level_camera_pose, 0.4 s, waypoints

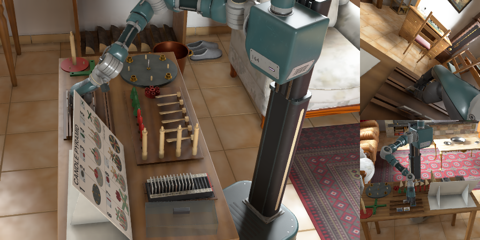R -318 1093 1379, -7 100 -1, -99 -7 -14, 1, tips 15 37 125, 24 52 126, 6 53 126, -10 40 66, -22 39 59. Base. Camera 1155, 3 63 78, 100 -5 0
R420773595493600499401493486001t500500500i500500500m500500500r500500500l500500500 B500500500

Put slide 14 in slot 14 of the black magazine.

R421760594493600499401493486000t501511496i498494498m499496497r500500496l501501496
